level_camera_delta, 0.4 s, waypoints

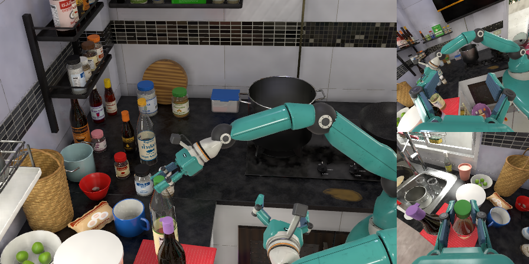R -155 921 1103, -83 47 -29, -33 0 94, 31. L 158 784 842, 12 7 99, 92 36 -14, 96. Camera 1267, -2 56 83, 100 4 0

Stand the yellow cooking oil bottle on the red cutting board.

R499518493500500500469 L501500501500500500500
